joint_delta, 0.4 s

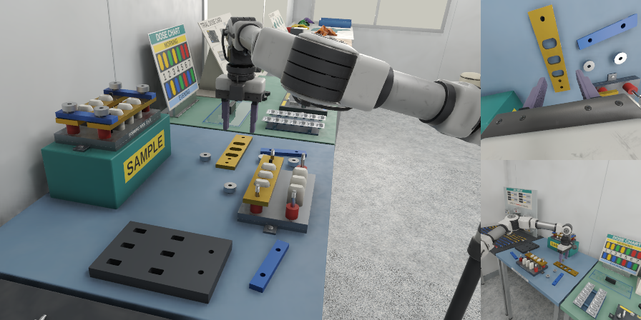R joints -24 105 91 93 75 89 26, 733 -214 84, -1 0 -100, -100 8 1, 57. Torso joints 596. Base. Camera 596 683 429, 13 -89 -44, -99 -16 4

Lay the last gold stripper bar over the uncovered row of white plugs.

R534469534476533470495500 B500500500
